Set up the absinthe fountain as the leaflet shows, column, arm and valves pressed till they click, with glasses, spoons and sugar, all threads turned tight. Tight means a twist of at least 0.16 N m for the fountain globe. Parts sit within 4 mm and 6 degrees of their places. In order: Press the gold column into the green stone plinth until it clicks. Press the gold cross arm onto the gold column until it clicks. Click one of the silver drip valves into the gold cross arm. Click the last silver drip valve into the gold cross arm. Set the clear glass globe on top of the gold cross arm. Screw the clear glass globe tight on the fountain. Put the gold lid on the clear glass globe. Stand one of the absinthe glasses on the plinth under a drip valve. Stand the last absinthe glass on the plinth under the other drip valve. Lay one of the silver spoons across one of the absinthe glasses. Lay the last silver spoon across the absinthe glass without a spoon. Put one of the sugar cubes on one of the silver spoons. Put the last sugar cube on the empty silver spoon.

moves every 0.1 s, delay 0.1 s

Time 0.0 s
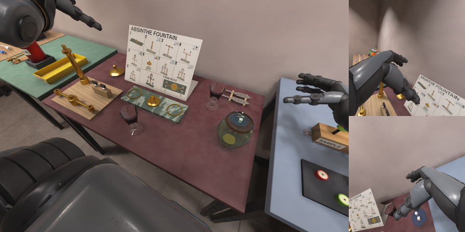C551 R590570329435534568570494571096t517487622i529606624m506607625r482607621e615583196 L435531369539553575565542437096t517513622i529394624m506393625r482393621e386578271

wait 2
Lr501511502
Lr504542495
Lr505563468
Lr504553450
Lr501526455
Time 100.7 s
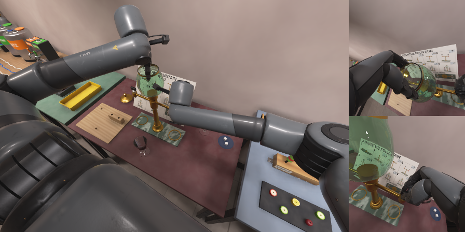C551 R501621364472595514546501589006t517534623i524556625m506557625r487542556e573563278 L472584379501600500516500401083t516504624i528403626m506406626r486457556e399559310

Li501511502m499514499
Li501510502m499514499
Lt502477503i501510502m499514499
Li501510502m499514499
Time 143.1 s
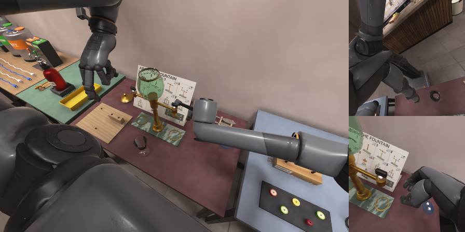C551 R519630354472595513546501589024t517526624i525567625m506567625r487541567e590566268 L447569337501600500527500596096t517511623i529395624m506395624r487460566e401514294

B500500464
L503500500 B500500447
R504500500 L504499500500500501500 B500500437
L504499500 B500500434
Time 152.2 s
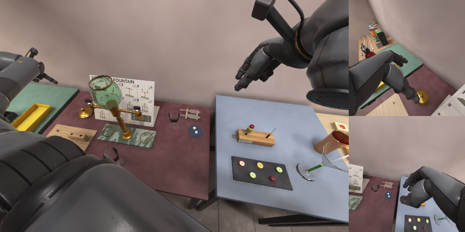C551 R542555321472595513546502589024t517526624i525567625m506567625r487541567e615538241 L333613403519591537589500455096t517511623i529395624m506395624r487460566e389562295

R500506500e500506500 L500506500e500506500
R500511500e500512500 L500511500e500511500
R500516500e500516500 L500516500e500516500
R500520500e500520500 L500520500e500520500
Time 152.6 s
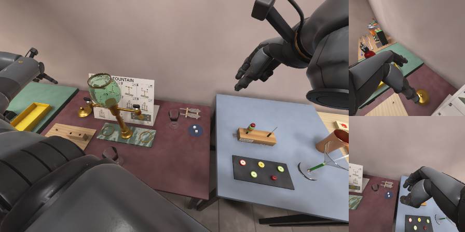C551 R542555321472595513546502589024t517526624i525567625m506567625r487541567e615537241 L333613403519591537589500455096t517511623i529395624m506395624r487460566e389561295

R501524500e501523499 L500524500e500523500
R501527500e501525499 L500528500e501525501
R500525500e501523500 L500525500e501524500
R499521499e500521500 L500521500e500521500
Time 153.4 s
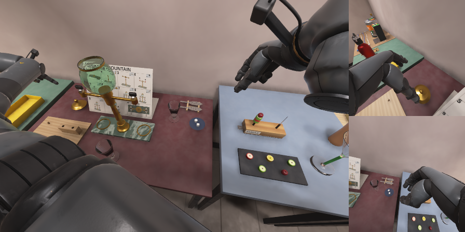C551 R542556321472595513546501589024t517526624i525567625m506567625r487541567e616537241 L333615403519591538589500455096t517511623i529395624m506395624r487460566e389562295

R500521500e500522500 L500521500e500522500
R500520500e500521500 L500520500e500521500
R500521500e500521500 L500521499e500521500
R500521500e500520500 L500520499e500520500
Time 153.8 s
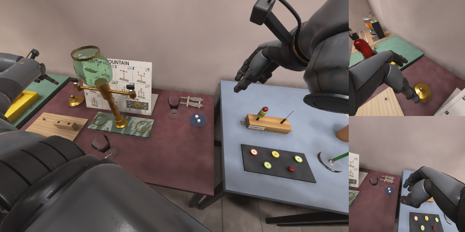C551 R542557321472595513546502589024t517526624i525567625m506567625r487541567e616537241 L333615403519591537589500455096t517511623i529395624m506395624r487460566e389562295

R500519500e500519500 L500519500e500519500
R500519500e500520500 L500520500e500520500
R501520500e500521500 L500520500e500521500
R500520499e500521500 L500519500e500520500
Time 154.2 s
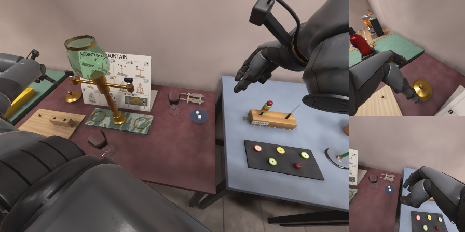C551 R542557321472595513546502589024t517526624i525567625m506567625r487541567e616537241 L333615403519591537589500455096t517511623i529395624m506395624r487460566e389562295

R500519499e500520500 L500519500e500520500
R500521500e500520500 L500520500e500521500
R500521500e500521500 L500521500e500521500
R500522500e500522500 L500522500e500522500
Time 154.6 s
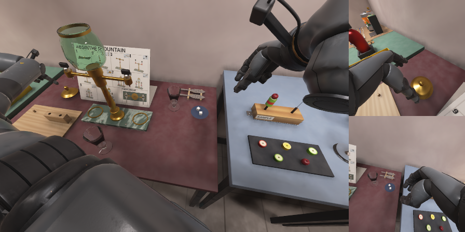C551 R542557321472595513546502589024t517526624i525567625m506567625r487541567e616537241 L333615403519591537589500455096t517511623i529395624m506395624r487460566e389562295

R500520500e500522500 L500520500e500521499
R501517500e499520500 L500516499e499520499
R500511500e500515500 L500511499e499515499
R500507499e500508500 L500507500
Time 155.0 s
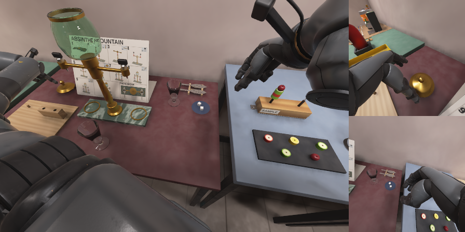C551 R542555321472595513546502589024t517526624i525567625m506567625r487541567e615537241 L333613403519591537589500455096t517511623i529395624m506395624r487460566e389561295

hold
R501501500
hold
hold
L503506503t500497501i500501500m500502500
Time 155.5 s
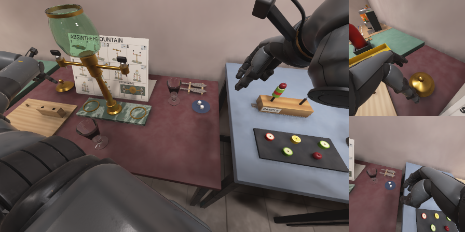C551 R542555321472595513546502589024t517526624i525567625m506567625r487541567e615538241 L333613404519591537589500455096t517511623i529395624m506395624r487460566e389562295

L507511508t500491501i499507501m500508500
L509517515t500487501i499512501m500512500
L510520519t500488500i499513500m500512500
L510517518t500490499i499510499m500512500
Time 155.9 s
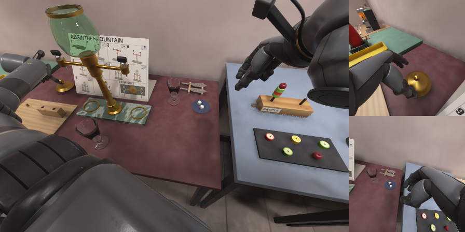C551 R542555321472595513546501589024t517526624i525567625m506567625r487541567e615538241 L336619408519591537589499455079t517500624i528405625m506404624r487460566e392565299

L508512514t500489500i499510500m500512500
R500500499 L504506507t500486500i499512500m500512500
Lt500486500i499513500m500512500
L499500499t500490500i499511500m500511500
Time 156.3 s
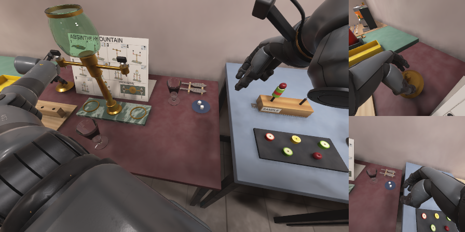C551 R542555321472595513546502589024t517526624i525567625m506567625r487541567e615538241 L338623413519591537589499455051t517486624i527419625m506419625r487460566e397569306

Lt500496500i500501500m500503500
Lt500502500i500501500m500501500
R500500500 Lt500498500i499505500m500505500
Lt500497500i500505500m500505500
Lt500495500i500505500m500505500
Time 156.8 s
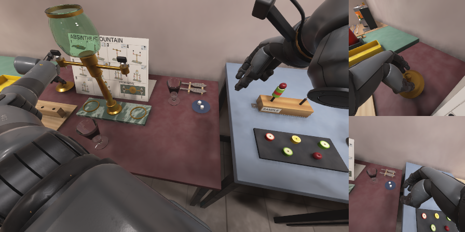C551 R542555321472595513546502589024t517526624i525567625m506567625r487541567e615538241 L338623413519591537589500455039t517481624i526426625m506426625r487460566e397569306

Lt500495500i499506500m500505500
Lt500496500m500505500
Lt500496500i499506500m500505500
Lt500495500i499506500m500505500
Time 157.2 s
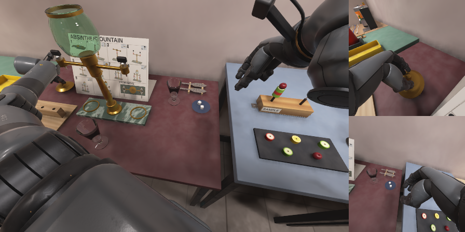C551 R542555321472595513546502589024t517526624i525567625m506567625r487541567e615538241 L338623413519591537589500455026t517475624i525433625m506433625r487460566e397569306

Li499506500m500505500
Lt500495500i499506500m500505500
Lt500499500i500501500m500505500
Lt500496499i500503499m500501499
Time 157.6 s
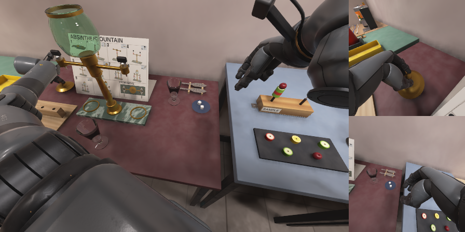C551 R542555321472595513546502589024t517526624i525567625m506567625r487541567e615538241 L338623413519591537589500455016t517471624i525439625m506438625r487460566e397569306

Lt501486496i499508497m500505497r500500498
Lt502477492i499512495m500508495r500500497
Lt502481494i499510497m500508497
Li499510497m500508497r500500497
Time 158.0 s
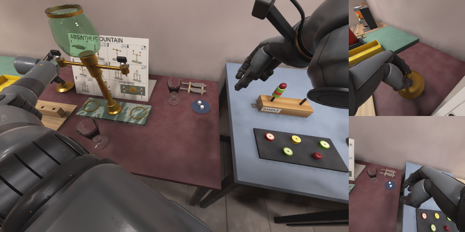C551 R542555321472595513546502589024t517526624i525567625m506567625r487541567e615538241 L338623413519591537589499455013t516470623i525440625m506440624r487460565e397569306

Lr500500497
hold
Lr500500497
hold
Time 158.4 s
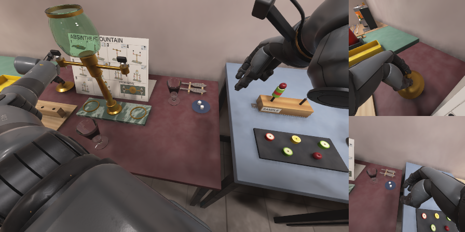C551 R542555321472595513546502589024t517526624i525567625m506567625r487541567e615538241 L338623413519591537589500455013t516470623i525441625m506440624r487460561e397569306

L500498500
L501492500r500499498
L501483500
L503468497500502500500
L507456494500505499500t503481494i499511496r500499499
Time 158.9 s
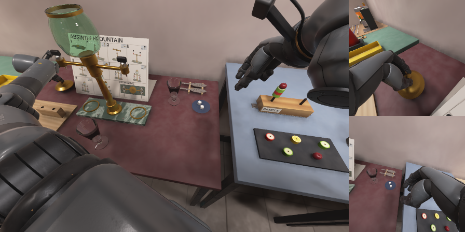C551 R542555321472595513546502589024t517526624i525567625m506567625r487541567e615538241 L338620413519591537589500455013t516469623i525440625m506440624r487459558e396568305

L514449490501508499500t503478493i499512496m500510496r500499499
L519449486501510499500t504476491i499514495m500511495r500499499
L521450484501510499500t504475491r500499499
L521450483500510499500
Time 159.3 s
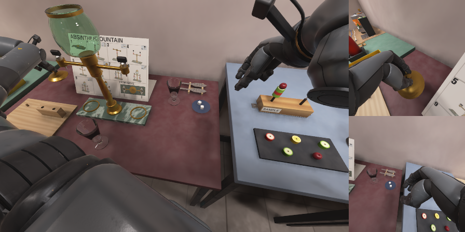C551 R542555321472595513546502589024t517526624i525567625m506567625r487541567e615538241 L344600409523590536584499446012t516469623i525441625m506440624r487458557e389558294

L521450482500510499500e491491478
L521451481501509499500
L521451481500509499500
L521451481500509499500e498505493
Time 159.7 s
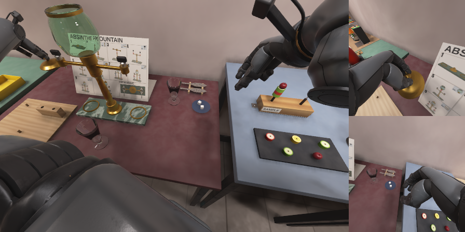C551 R542555321472595513546502589024t517526624i525567625m506567625r487541567e615538241 L353578402529590534576500435012t517469623i525441625m506440624r486457556e384554284

L522452482500508499500e500507497
L522453481500507499500e499500499
L524452481500507500500e499493498
L524453480500507500500
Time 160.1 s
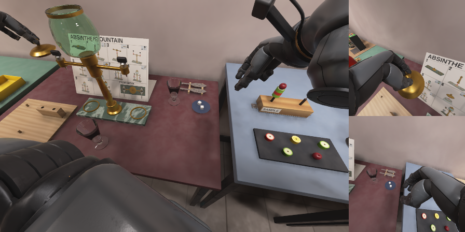C551 R542555321472595513546502589024t517526624i525567625m506567625r487541567e615538241 L362558394533589530568500427012t517469623i525441625m506440624r486457556e384555281

L525453481500507499500
L527454483499506499500
L530455483499506500500
L531456482500506500500
